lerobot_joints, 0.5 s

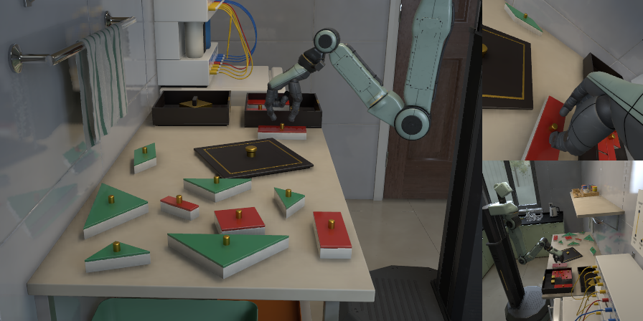R joints 13 -4 140 5 -99 -6, 474 -55 868, 0 0 -100, 100 -9 0, 19, tips 19 29 149, 20 83 150, 8 52 90, -13 48 79. Torso joints 572. Base. Camera 415 1610 1332, 10 -93 -34, -99 -11 0
{"j1.pos": 13.3, "j2.pos": -3.5, "j3.pos": 139.7, "j4.pos": 5.0, "j5.pos": -99.3, "j6.pos": -6.0, "grip.pos": 17, "thumb_x.pos": 19.2, "thumb_y.pos": 29.3, "thumb_z.pos": 148.9, "index_x.pos": 19.8, "index_y.pos": 83.0, "index_z.pos": 149.7, "middle_x.pos": 8.3, "middle_y.pos": 52.2, "middle_z.pos": 89.6, "ring_x.pos": -13.4, "ring_y.pos": 48.5, "ring_z.pos": 79.5, "t1.pos": 571.6, "forward.pos": 0.0, "left.pos": 0.0, "turn_left.pos": 0.0}

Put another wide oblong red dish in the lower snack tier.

{"j1.pos": 13.5, "j2.pos": -5.3, "j3.pos": 137.6, "j4.pos": 5.1, "j5.pos": -95.4, "j6.pos": -6.4, "grip.pos": 8, "thumb_x.pos": 19.3, "thumb_y.pos": 36.8, "thumb_z.pos": 148.9, "index_x.pos": 20.4, "index_y.pos": 76.2, "index_z.pos": 150.3, "middle_x.pos": 8.2, "middle_y.pos": 52.4, "middle_z.pos": 89.9, "ring_x.pos": -13.4, "ring_y.pos": 48.5, "ring_z.pos": 79.6, "t1.pos": 571.6, "forward.pos": 0.0, "left.pos": 0.0, "turn_left.pos": 0.0}
